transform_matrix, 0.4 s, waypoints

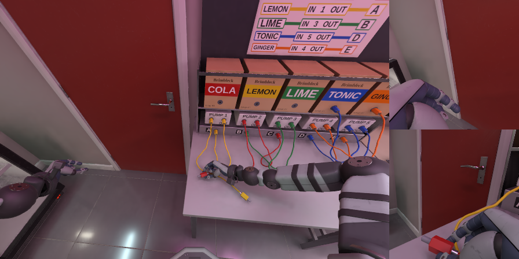R 453 -51 38, -15 71 -68, 93 34 15, 5, tips 14 27 104, 14 52 105, 5 37 57, -8 34 51. L 402 410 189, 53 -37 -77, -57 -82 0, 16, tips 13 -19 104, 13 -60 105, 6 -36 63, -8 -34 55. Base. Head 0 45. Camera 134 1 649, 71 0 -71, 0 -100 0
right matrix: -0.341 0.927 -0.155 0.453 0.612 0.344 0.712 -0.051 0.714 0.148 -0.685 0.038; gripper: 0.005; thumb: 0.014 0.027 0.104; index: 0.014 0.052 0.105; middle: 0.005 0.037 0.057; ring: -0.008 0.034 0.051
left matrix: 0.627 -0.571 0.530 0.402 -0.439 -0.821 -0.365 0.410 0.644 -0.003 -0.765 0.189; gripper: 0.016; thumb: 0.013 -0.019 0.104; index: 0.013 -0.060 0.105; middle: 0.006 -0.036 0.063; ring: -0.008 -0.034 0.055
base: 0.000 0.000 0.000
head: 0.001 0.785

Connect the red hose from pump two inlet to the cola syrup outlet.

right matrix: -0.340 0.927 -0.157 0.453 0.612 0.345 0.712 -0.051 0.714 0.146 -0.684 0.049; gripper: 0.000; thumb: 0.015 0.043 0.099; index: 0.016 0.037 0.099; middle: 0.005 0.038 0.053; ring: -0.008 0.035 0.047
left matrix: 0.628 -0.571 0.529 0.402 -0.438 -0.821 -0.367 0.410 0.643 -0.002 -0.765 0.189; index: 0.013 -0.059 0.105; middle: 0.006 -0.037 0.062; ring: -0.008 -0.034 0.056
